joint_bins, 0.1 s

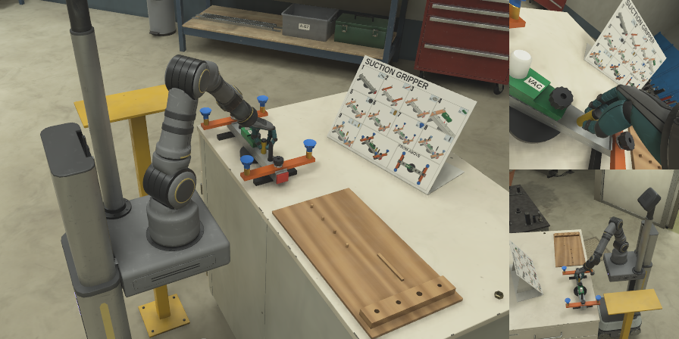R joints -25 14 18 119 -60 39 99, 428 227 977, 2 2 -100, 98 -20 2, 9, tips 12 28 104, 21 50 106, 5 49 105. Torso joints 576. Base. Camera -215 -1050 1885, 35 74 -57, 90 -43 1

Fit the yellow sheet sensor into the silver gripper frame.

128 128 128 128 128 128 128 6 125 110 136 131 139 133 128 134 131 128 128 128 128
